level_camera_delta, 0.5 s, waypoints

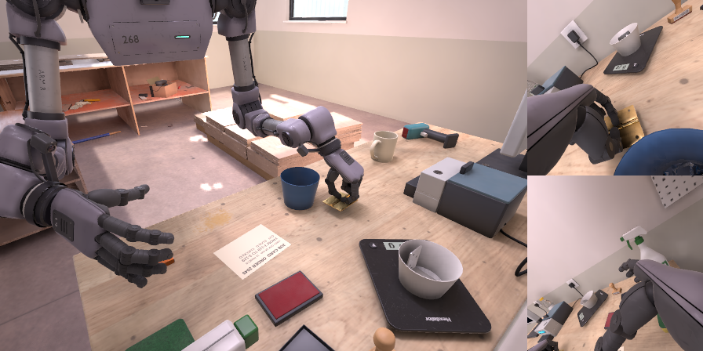R -158 258 347, 83 31 47, 49 1 -87, 96, tips 15 -34 109, 28 127 110, 5 128 111, -18 127 108, -44 120 88. L 207 444 648, 0 100 0, -78 0 63, 0, tips 15 -36 108, 21 -52 109, 5 -45 63, -12 -42 56, -28 -39 51. Base. Camera 1370, -1 49 87, 100 2 0

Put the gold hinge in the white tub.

R500500500t500500501i500499500m500500500r500500500l500501500 L538414406496557472501t502491496i499509495m500500500r500500500l500501500 B500500500
